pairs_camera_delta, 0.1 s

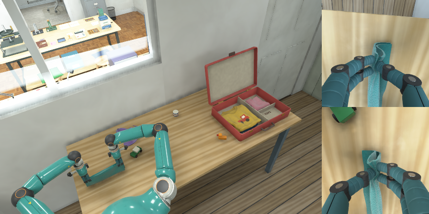R -277 369 1473, 8 73 68, 48 56 -67, 1, tips 0 -9 145, 12 9 146, -12 9 146. L -468 455 1410, 9 73 67, -48 -56 67, 0, tips 0 9 145, 12 -8 146, -12 -10 146. Base. Camera 1334, -9 -74 -67

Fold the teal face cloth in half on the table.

R: position x=+7 y=+18 z=+0 rotation rx=-0.1 ry=-0.1 rz=-0.1 grip=-1 thumb thumb_x=+0 thumb_y=+29 thumb_z=-18 index index_x=+0 index_y=-22 index_z=-11 middle middle_x=+0 middle_y=-24 middle_z=-12 | L: position x=+7 y=+18 z=-1 rotation rx=-0.1 ry=+0.1 rz=+0.0 grip=-1 thumb thumb_x=+0 thumb_y=-28 thumb_z=-18 index index_x=+0 index_y=+22 index_z=-12 middle middle_x=+0 middle_y=+22 middle_z=-11 | base forward=+0 left=+0 turn_left=+0.0
